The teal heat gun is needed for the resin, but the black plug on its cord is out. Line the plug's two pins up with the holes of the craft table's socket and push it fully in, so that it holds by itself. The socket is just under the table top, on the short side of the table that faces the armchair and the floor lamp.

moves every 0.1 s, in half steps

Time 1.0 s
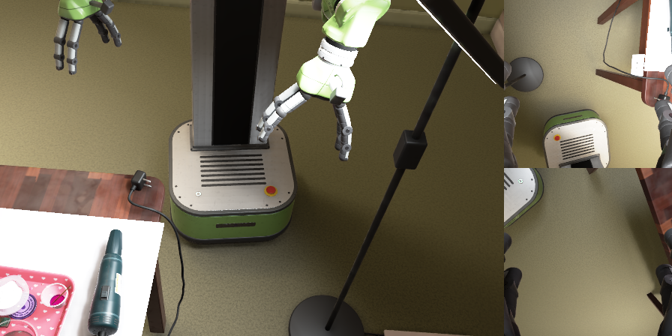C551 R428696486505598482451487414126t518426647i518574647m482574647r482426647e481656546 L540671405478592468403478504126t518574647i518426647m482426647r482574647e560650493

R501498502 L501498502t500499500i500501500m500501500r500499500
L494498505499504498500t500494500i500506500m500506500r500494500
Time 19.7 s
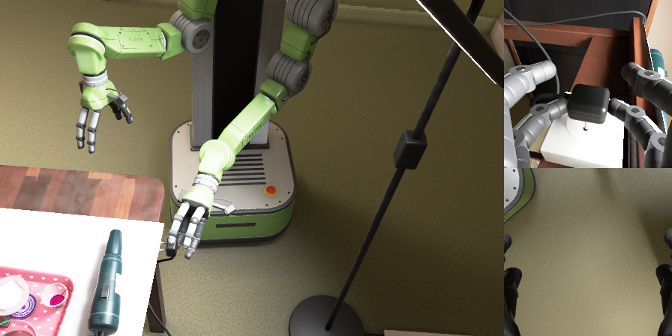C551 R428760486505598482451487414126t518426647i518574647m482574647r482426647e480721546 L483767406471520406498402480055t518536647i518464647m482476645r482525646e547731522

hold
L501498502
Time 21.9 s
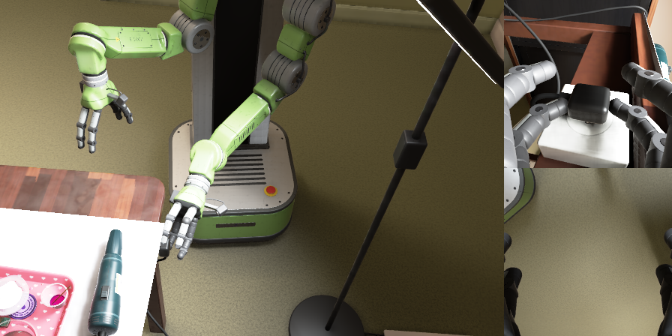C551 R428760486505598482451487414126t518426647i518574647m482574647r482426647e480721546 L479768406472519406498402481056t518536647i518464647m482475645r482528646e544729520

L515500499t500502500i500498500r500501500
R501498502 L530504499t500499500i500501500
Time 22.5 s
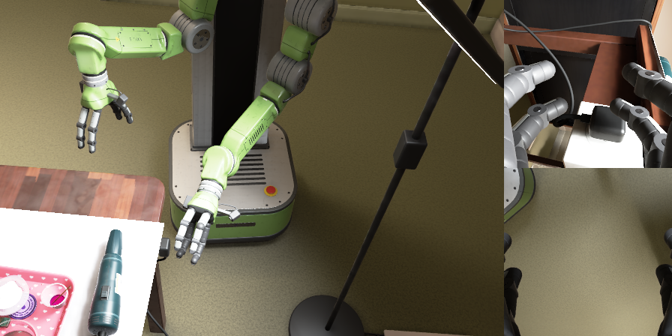C551 R428760486505598482451487414126t518426647i518574647m482574647r482426647e480721546 L487774406472519406498402480057t518537647i518464647m482473645r482529646e547731521

L476512505m500492501r500506500
L479504503m500492501r500506500
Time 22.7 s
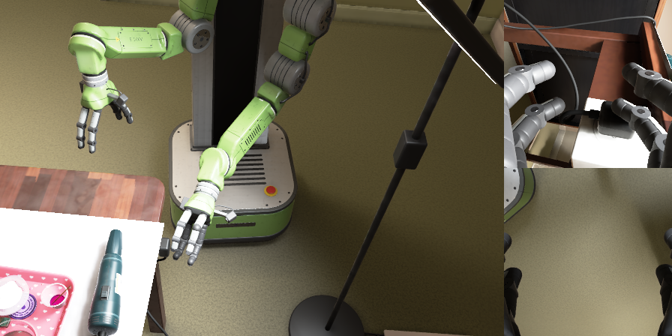C551 R428760486505598482451487414126t518426647i518574647m482574647r482426647e480721546 L484776406472519406498402481056t518537647i518464647m482469646r482532646e545730520

L483500501
L480496501r500502500
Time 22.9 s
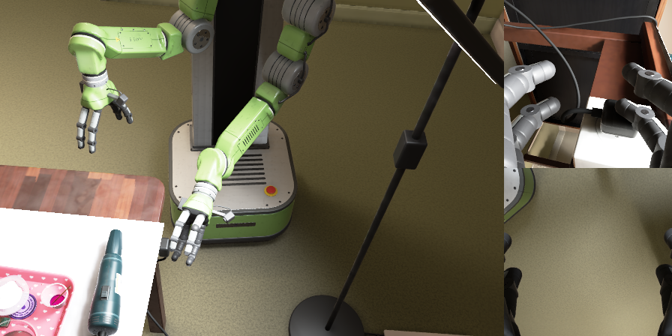C551 R428760486505598482451487414126t518426647i518574647m482574647r482426647e480721546 L484776407473519406499402480056t518537647i518464647m482466646r482535646e544729519

L477494502
L471496505r500502501
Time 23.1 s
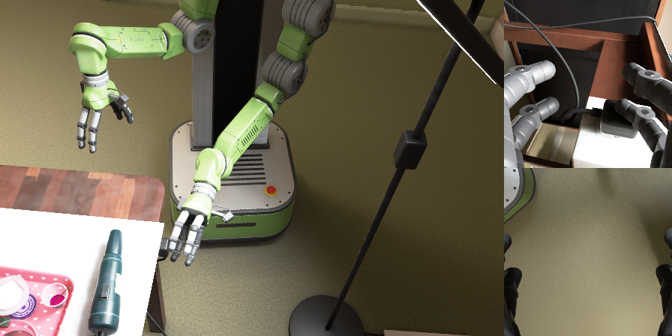C551 R429760486505598482451487414126t518426647i518574647m482574647r482426647e481721546 L483776406473519406500402480056t518536647i518464647m482465646r482535646e543729518

L467494505r500502501
L464494504r500502501
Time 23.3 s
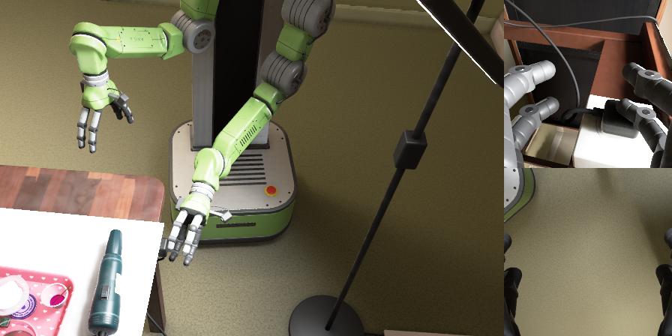C551 R429760486505598482451487414126t518426647i518574647m482574647r482426647e481721546 L482776407474519405501402480056t518536647i518464647m482465646r482536646e542728518

L468494502
hold
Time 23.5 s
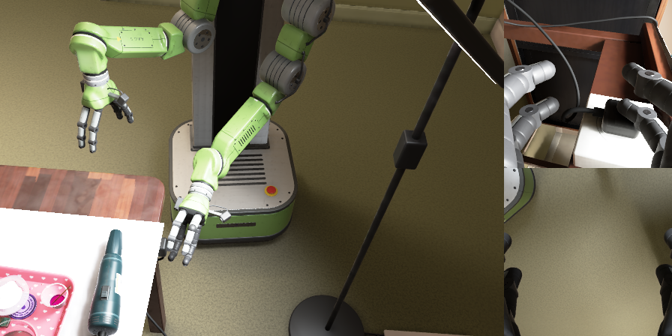C551 R429760486505598482451486414126t518426647i518574647m482574647r482426647e481721546 L482777407474519405502402480056t518536647i518464647m482465646r482537646e542728518

hold
hold
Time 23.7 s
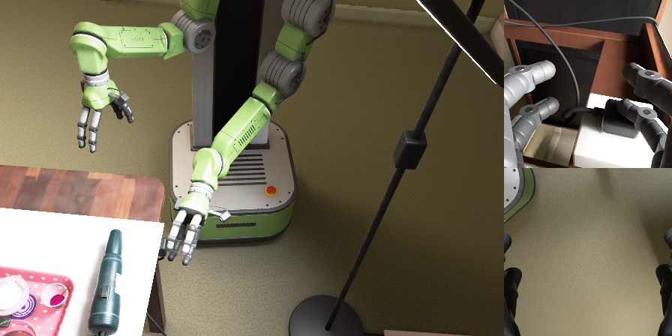C551 R429760486505598482451487414126t518426647i518574647m482574647r482426647e481721546 L482777407474519405502402480056t518536647i518464647m482465646r482537646e542728517

L482490500t500505500i500494500m500494500r500507501
L498488501t500509500i500491500m500490500r500512501
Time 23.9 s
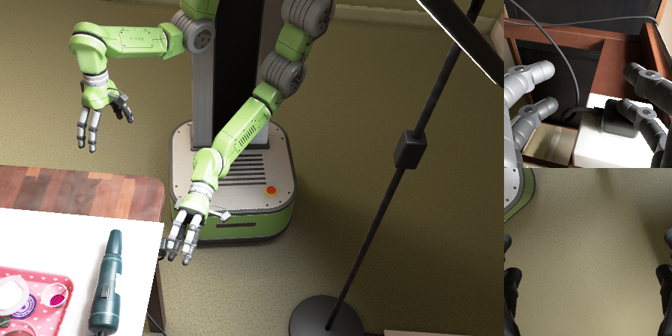C551 R428760486505598482451487414126t518426647i518574647m482574647r482426647e480721546 L482777407474519405502402480061t518539647i518462647m482462646r482536646e542728518

L524486504i500491500r500514501
R500500500 L550482512r500516500
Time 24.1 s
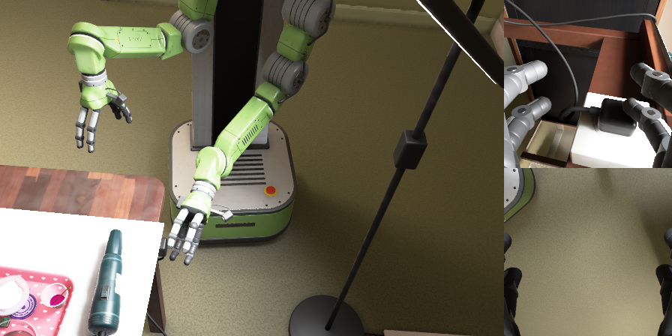C551 R427760487506598482450487414126t518426647i518574647m482574647r482426647e480721546 L484775407472519406500402480072t518545647i518456647m482456646r482546647e544730520

L568482521r500510500
R506498499 L567480528r500499499
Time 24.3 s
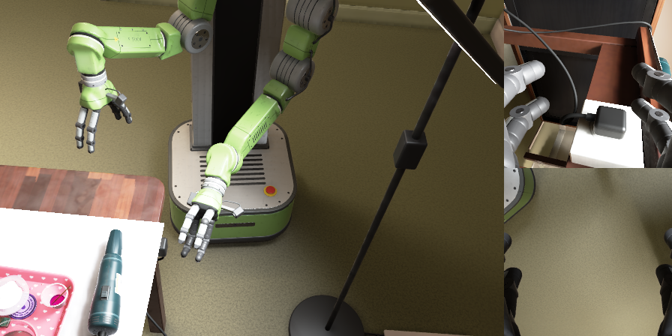C551 R428760486506598482451487414126t518426647i518574647m482574647r482426647e480721546 L491774410472520406499402480074t518545647i518455647m482455646r482551647e550732525

L552478526r500495500
R503498501 L534482524
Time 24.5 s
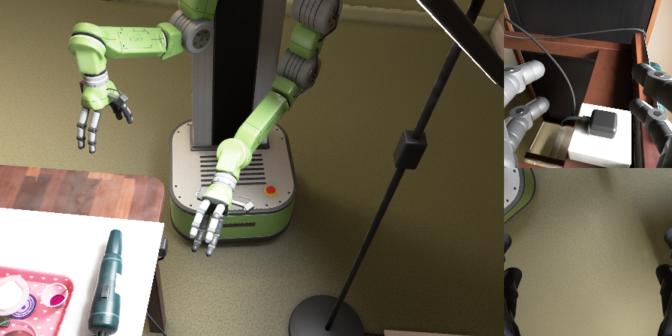C551 R429760486505598482451487414126t518426647i518574647m482574647r482426647e480721546 L496772412472520406498402480074t518545647i518455647m482455646r482548647e555734530

L514488515r500497500
hold
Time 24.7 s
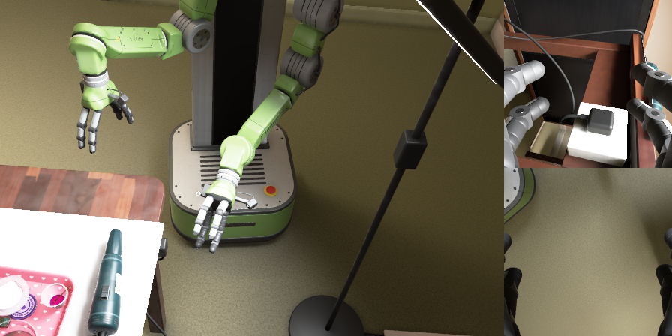C551 R429760486505598482451487414126t518426647i518574647m482574647r482426647e480721546 L497771413472519406498402480074t518545647i518455647m482455646r482546647e557735533

R497500504 L496498502
hold
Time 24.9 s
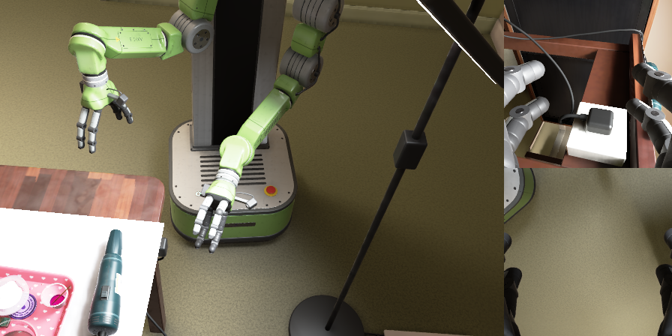C551 R428760486506598482451487414126t518426647i518574647m482574647r482426647e480721546 L497771414472519406498402480074t518545647i518455647m482455646r482546647e557735533

hold
hold
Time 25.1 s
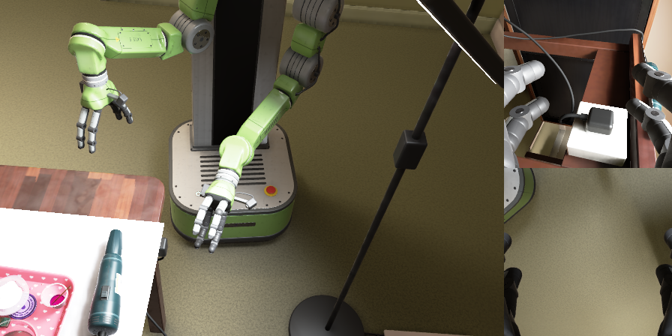C551 R428760486506598482451487414126t518426647i518574647m482574647r482426647e480721546 L497771414472519406498402481074t518545647i518455647m482455646r482546647e557735532

hold
hold
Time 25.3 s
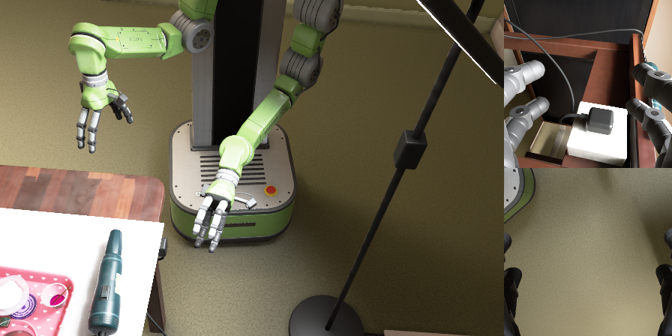C551 R428760486505598482451487414126t518426647i518574647m482574647r482426647e480721546 L497771414472519406498402481074t518545647i518455647m482455646r482546647e557735532

L500498500
hold
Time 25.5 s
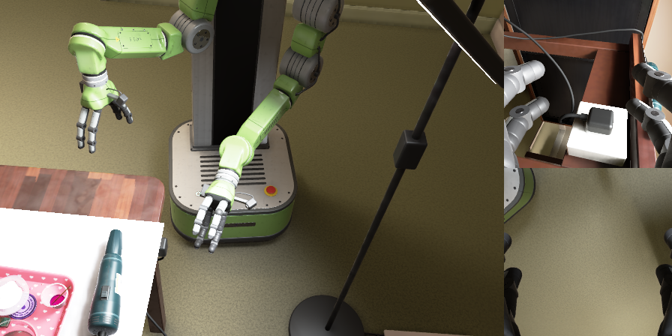C551 R428760486505598482451487414126t518426647i518574647m482574647r482426647e480721546 L497771413472519406498402481074t518545647i518455647m482455646r482546647e557735532

hold
hold
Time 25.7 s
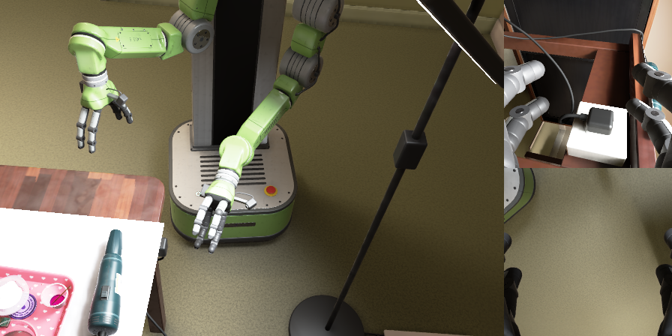C551 R428760486505598482451487414126t518426647i518574647m482574647r482426647e480721546 L497771413472519406498402481074t518545647i518455647m482455646r482546647e557735532

done
